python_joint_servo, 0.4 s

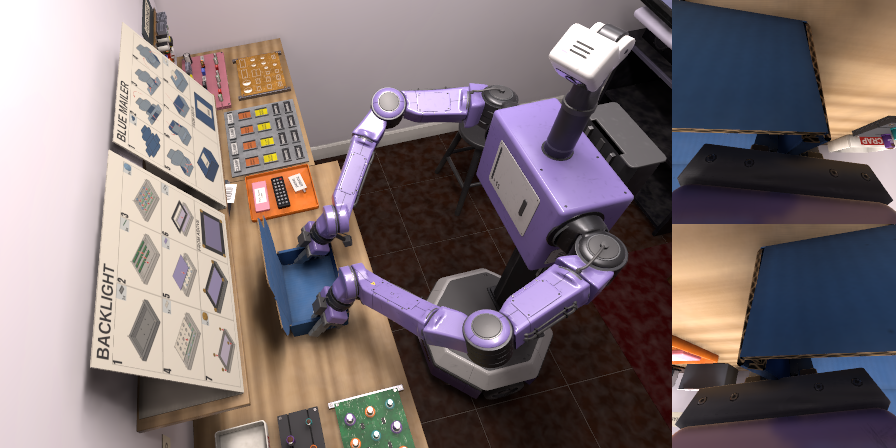R joints 95 20 62 77 -99 -64 89, 673 -110 27, 56 -10 -82, 0 99 -11, 17. L joints 86 25 76 78 -107 -72 85, 675 121 28, 57 10 -81, 1 99 12, 18. Torso joints 725. Base. Camera 661 615 1184, -8 -57 -82, -97 23 -6
right.servo_j([1.659, 0.341, 1.076, 1.337, -1.731, -1.122, 1.548])
right.gripper.move(0.017)
left.servo_j([1.494, 0.433, 1.325, 1.360, -1.862, -1.258, 1.490])
left.gripper.move(0.018)
torso.move(0.725)
base.move(0.000, 0.000, 0.000)

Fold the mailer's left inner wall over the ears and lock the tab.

right.servo_j([1.762, 0.439, 1.094, 1.523, -1.659, -1.173, 1.606])
right.gripper.move(0.043)
left.servo_j([1.557, 0.512, 1.344, 1.506, -1.776, -1.319, 1.531])
left.gripper.move(0.042)
